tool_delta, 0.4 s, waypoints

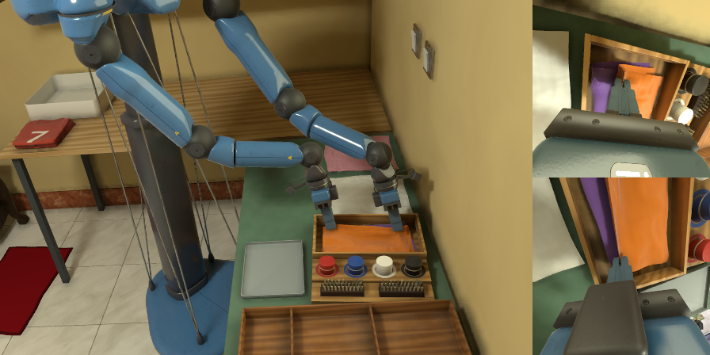R 106 975 1224, 21 94 -28, -10 -27 -96, 2. L 297 975 1195, 22 94 -27, -10 -26 -96, 2. Base. Camera 1798, -5 54 84, 100 9 0

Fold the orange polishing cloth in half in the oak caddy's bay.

R500500500500500500498 L500500500500500500514 B500500500
